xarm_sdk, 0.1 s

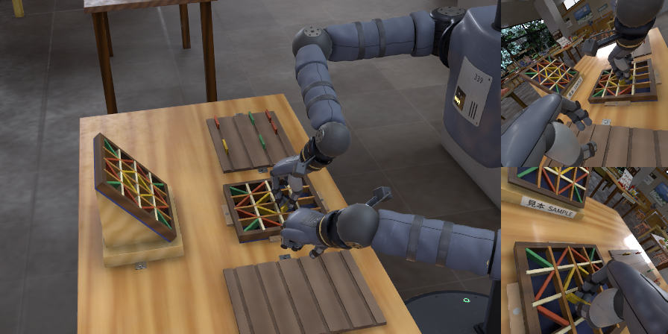R 518 -35 34, 0 -4 -100, 67 -74 3, 1, tips 15 38 124, 24 53 125, 8 54 125, -10 43 55, -22 42 51. L 541 203 93, -1 -34 -94, -58 77 -27, 24, tips 15 -27 124, 24 -66 125, 6 -66 126, -10 -40 66, -21 -39 60. Base. Camera 832 1222 929, -16 -84 -53, -98 20 -3
right.set_servo_cartesian([518.4, -35.1, 33.6, 178.5, 1.5, 42.2])
right.set_gripper_position(5)
right.move_thumb(15.0, 37.8, 123.6)
right.move_index(23.8, 52.9, 125.4)
right.move_middle(7.6, 53.9, 125.2)
right.move_ring(-10.0, 43.4, 55.5)
right.move_little(-21.9, 41.9, 51.1)
left.set_servo_cartesian([541.0, 202.8, 92.7, -163.8, -11.5, -146.5])
left.set_gripper_position(211)
left.move_thumb(15.1, -27.2, 124.3)
left.move_index(23.8, -66.0, 125.0)
left.move_middle(6.5, -66.1, 125.7)
left.move_ring(-9.7, -40.0, 65.7)
left.move_little(-21.4, -39.2, 59.7)
base.move(0.0, 0.0, 0.0)

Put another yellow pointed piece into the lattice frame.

right.set_servo_cartesian([518.3, -35.1, 34.6, 178.6, 1.6, 42.3])
right.set_gripper_position(3)
right.move_thumb(15.1, 36.7, 123.6)
right.move_index(23.8, 54.0, 125.4)
right.move_middle(7.7, 55.1, 125.1)
right.move_ring(-10.2, 43.7, 55.2)
right.move_little(-21.5, 42.0, 51.2)
left.set_servo_cartesian([541.1, 202.8, 92.8, -163.9, -11.5, -146.5])
left.set_gripper_position(210)
left.move_thumb(15.0, -27.7, 124.2)
left.move_index(23.8, -66.1, 125.0)
left.move_middle(6.5, -65.9, 125.8)
left.move_ring(-9.7, -39.9, 65.7)
left.move_little(-21.2, -39.3, 59.8)
